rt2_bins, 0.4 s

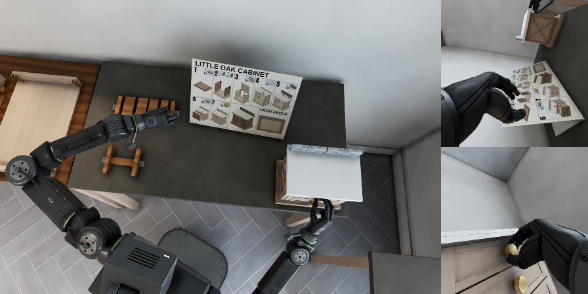R 536 -340 1049, 91 41 0, 30 -67 67, 16, tips 7 24 104, 19 53 106, 5 53 105, -8 36 48, -19 35 43. L 519 269 1121, 71 0 -71, -36 86 -35, 28, tips 13 -19 104, 20 -59 105, 5 -60 106, -8 -34 55, -18 -33 50. Base. Camera 212 -110 2087, 29 16 -94, 50 -87 1

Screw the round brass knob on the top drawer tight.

0 120 125 128 128 128 128 153 130 120 128 129 136 127 128 134 128 128 127 130 128 128 130 128 128 128 128 128 128 167 128 128 128 128 128 128 128 128 128 128 128 128 128 128 128 128 128 128
